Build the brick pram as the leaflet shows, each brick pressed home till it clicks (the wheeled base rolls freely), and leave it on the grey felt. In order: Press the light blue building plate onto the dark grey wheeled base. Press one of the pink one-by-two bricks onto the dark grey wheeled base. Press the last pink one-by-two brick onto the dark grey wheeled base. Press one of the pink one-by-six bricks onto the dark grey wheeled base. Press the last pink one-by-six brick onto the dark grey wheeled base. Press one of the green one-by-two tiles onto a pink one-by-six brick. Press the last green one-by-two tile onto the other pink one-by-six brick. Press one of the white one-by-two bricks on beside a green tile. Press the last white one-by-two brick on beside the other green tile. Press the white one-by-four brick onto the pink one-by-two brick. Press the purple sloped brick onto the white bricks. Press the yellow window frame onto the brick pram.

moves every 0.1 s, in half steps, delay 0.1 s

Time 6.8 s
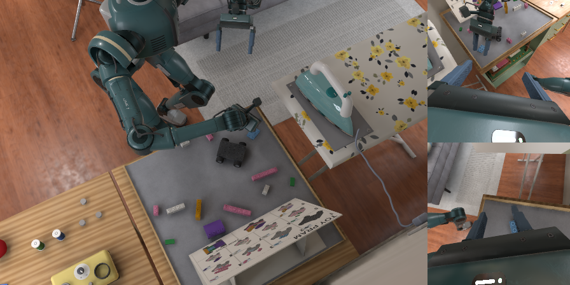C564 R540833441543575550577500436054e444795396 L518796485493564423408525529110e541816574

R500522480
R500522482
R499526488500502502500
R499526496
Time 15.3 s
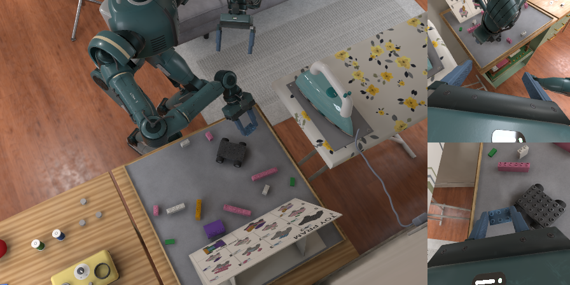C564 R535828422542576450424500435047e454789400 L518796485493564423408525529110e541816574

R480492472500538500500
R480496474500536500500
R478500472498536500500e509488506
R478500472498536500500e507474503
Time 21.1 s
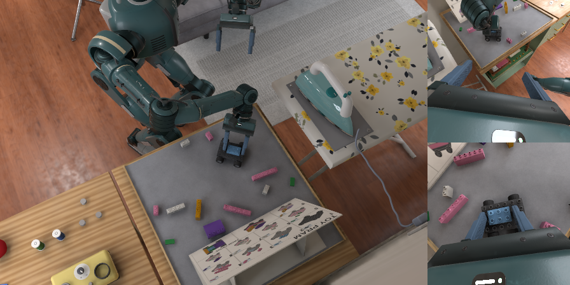C564 R520833403483577438403500526057e463773407 L518796485493564423408525529110e541816574

hold
R500500500500500500460
R500500500500500500460
R500500500500500500460
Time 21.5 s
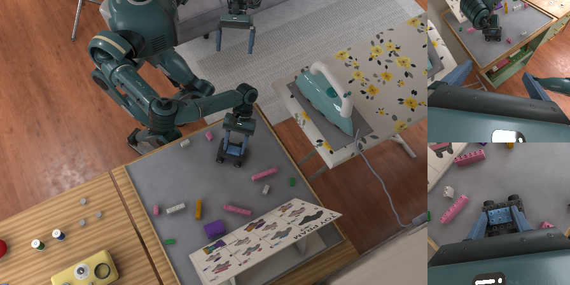C564 R520832404483577438403500526049e463773407 L518796485493564423408525529110e541816574

R500500500500500500490
R500500500500500500490
R500500500500500500490
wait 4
R500496500
R500492500e498486502
Re498484502
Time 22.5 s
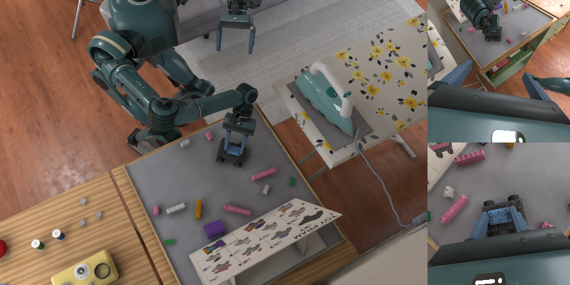C564 R520832403483577438403500526047e463773407 L518796485493564423408524529110e541816574

hold
R500500500
hold
hold
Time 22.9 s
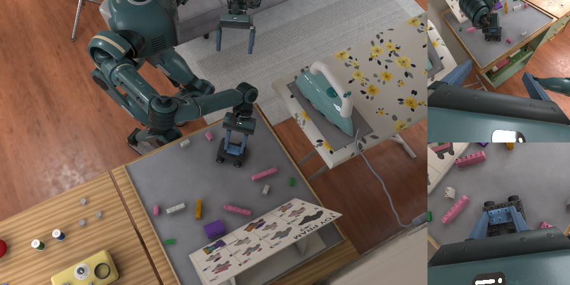C564 R520831403483577438403500526047e463771408 L518796485493564423408524529110e541816574

R500500500498500498500
hold
R500502500498500498500
R500504500
R500508500
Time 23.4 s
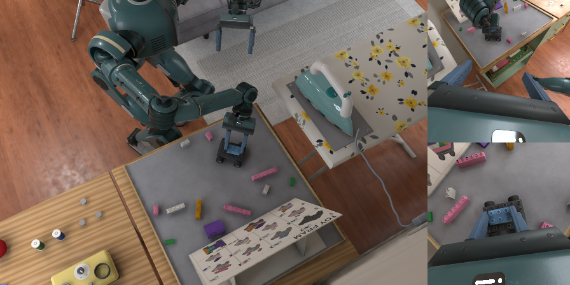C564 R520831403484576437403501526047e463771408 L518796485493564423408525529110e541816574

R500512500
R500516500502500500500
R500520500
R500526500
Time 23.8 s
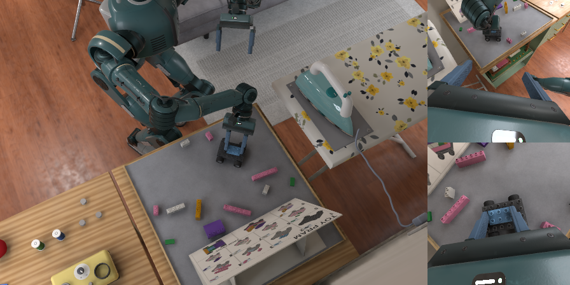C564 R520833404484576437404502526047e463772408 L518796485493564423408525529110e541816574

R498530500
R498526500504498501500
hold
hold
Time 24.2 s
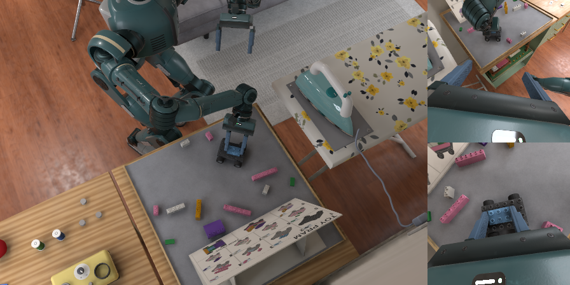C564 R520834403484575436404502526047e463773408 L518796485493564423408525529110e541816574

R498514500
R498504500504500499510
R498502500
hold
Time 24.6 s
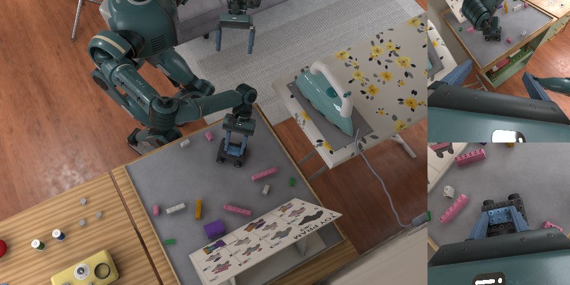C564 R520834404484576437403502526048e463772408 L518796485493564423408525529110e541816574

hold
R500500500
hold
hold
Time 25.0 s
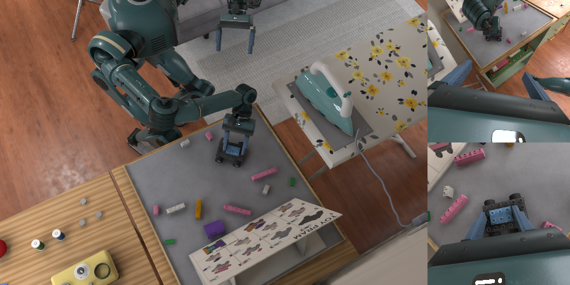C564 R520834403484576437404502526057e463772407 L518796485493564423408525529110e541816574

R500468500502498500500
R499436496500494500500e485454499
R499430488500482500500e475438497
R498446480500468500500
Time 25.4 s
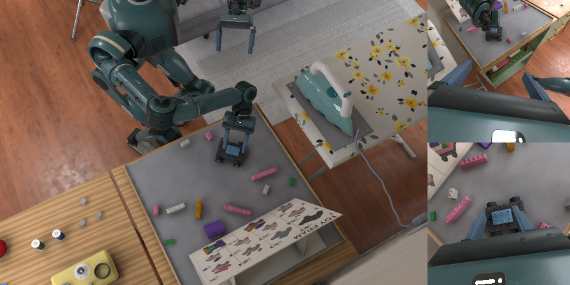C564 R520827403486577438403502524057e461768407 L518796485492564423408524529110e541816574

R497464476500462500500
R497478476500462500500 L499502494500498500460
R497486476500462502500 L495514466501488504460
R497490476498462500500 L486528435502478508460
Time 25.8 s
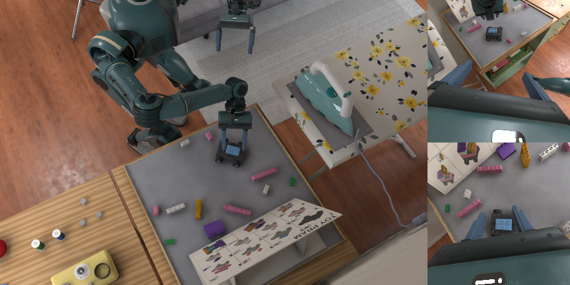C564 R519818399502577436400502499057e452761403 L518796484493564423407524529109e541816574

R497496476498462500500 L475538420502470508460
R497498478500462500500 L468544419502466508460
R496498480500462500500 L466544419502466510460e480520406
R496500480500462500500 L470544418502466510465e472522406
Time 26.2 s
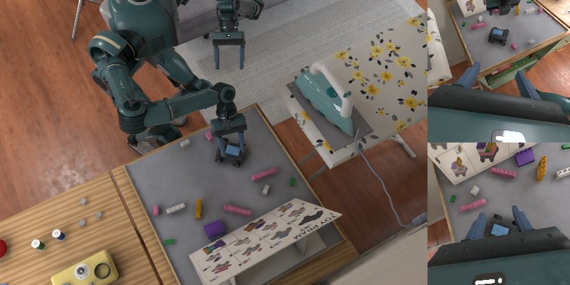C564 R519817394520576438405501470057e441761397 L514804469505565424402519510073e540818558

R495500478500462500500 L472544416502466510500
R495500478500462500500 L472544416500466510500
R496500480500462500500e444510485 L470544416500466510500e475486421
R496500482500462500500e445510489 L468544417502466510500e486458425
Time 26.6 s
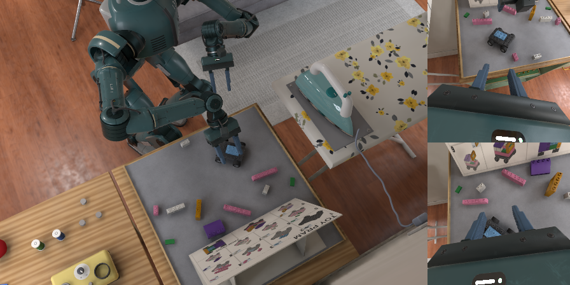C564 R518817389536576446417501445057e428763393 L508813451518566427402511486038e533822539

R496500480500462500500e445514489 L470542416502466508500e486444425
R496500480500462500500e447516491 L470544418502466510500e480442425
R494500481500462500500 L471546422500468510500e472442426
R494500483500462500500 L475544430500470510500e467444431
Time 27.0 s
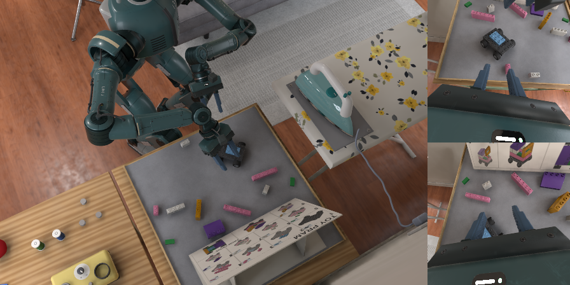C564 R517817385550576459436500423057e417766391 L501823433531569435408505462038e529811522

R494500481500462498500 L483542448502474508500e468458447
R494500483500462500500 L490538472501480506500e476476466
R493500485498462500500 L495524487499488504500e488488484
R495498485498466500500 Le497496497
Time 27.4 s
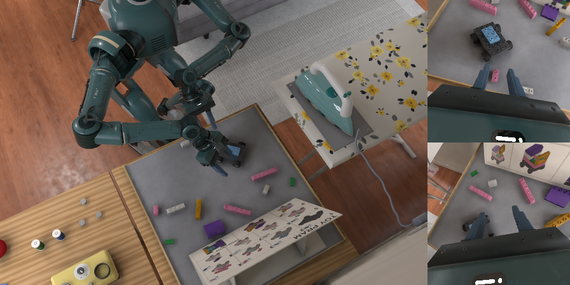C564 R515817381560576474460500408057e408769390 L498832422539572442417501445038e523803511

R496500491500480500500
hold
R500500500
hold
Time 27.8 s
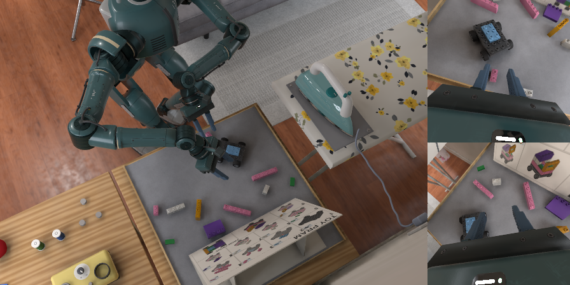C564 R514817379563576484475500403057e405771390 L497833421540572443418500443038e523802510

R500500500
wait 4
R498500500
hold
R500500500
hold
hold
L505516503502502500500
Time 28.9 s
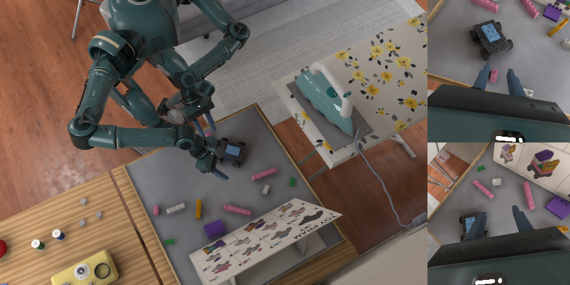C564 R514817379563576484475500403057e405771390 L497833421539572443418500443038e523802510

L509532506502504500500
L509536504
L504530501
L500518500
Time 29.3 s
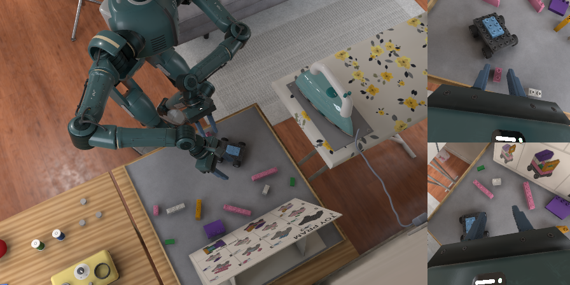C564 R514817379563576484475500403057e405771390 L499839422538572443417500445038e524804512

hold
hold
L500500500500500500462
hold
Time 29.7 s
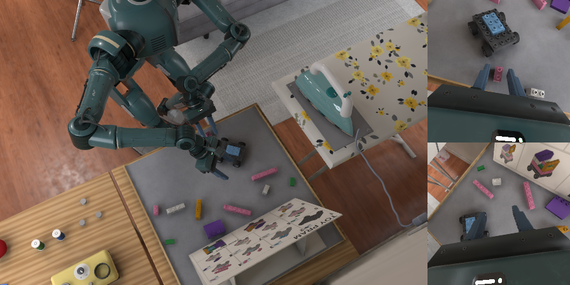C564 R514817379563576484475500403057e405771390 L499840422539572443417500444038e524806512

hold
hold
hold
hold
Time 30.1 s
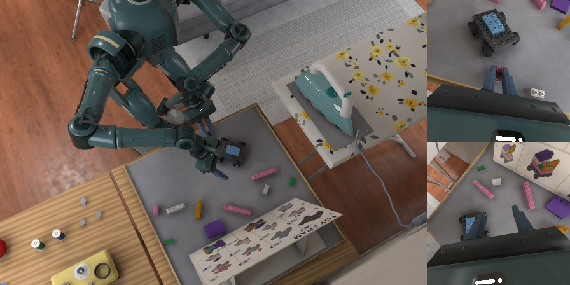C564 R514817379563576484475500403057e405771390 L499840422539572443417500444015e524806512

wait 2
L500470500500502500500
L503442497500504500500
L514432489500512500500
L528440478500522500500
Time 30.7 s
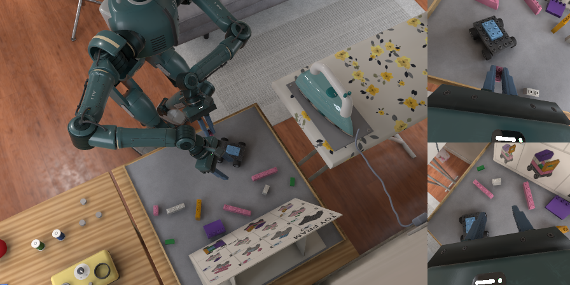C564 R514817379563576484475500403057e405771390 L499834422538572442416500446015e524803512

L539458471500530500500
L542478468500534500500
L544492466500534500500
L544498466498534500500
